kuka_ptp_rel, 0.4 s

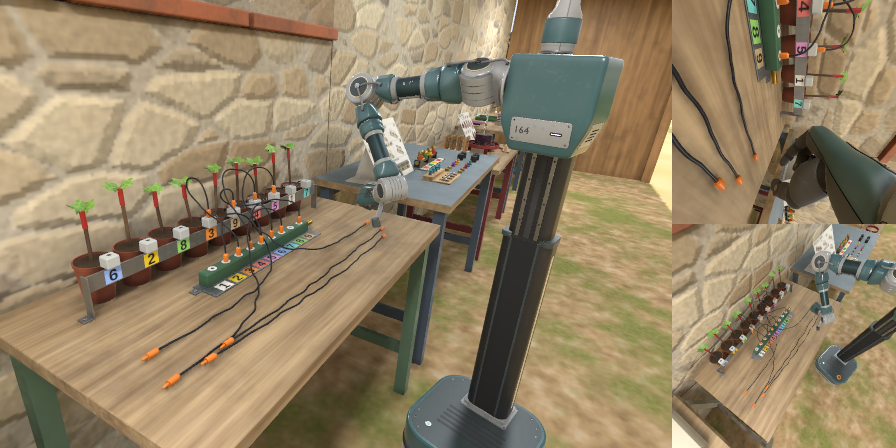R joints 58 79 -124 122 -135 106 -56, 94 -449 107, -77 -22 -60, 25 -97 3, 10, tips 15 29 125, 15 65 125, 6 44 74, -10 40 66, -21 39 60. Torso joints 830. Base. Camera 1125 337 558, -68 -63 -37, -69 72 6

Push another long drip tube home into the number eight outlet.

PTP_REL {A1 0.20, A2 -0.46, A3 0.21, A4 -0.22, A5 0.53, A6 0.40, A7 -0.13}
GRIP(10.1)
SET_base({forward -75.9, left -19.2, turn_left -0.23})
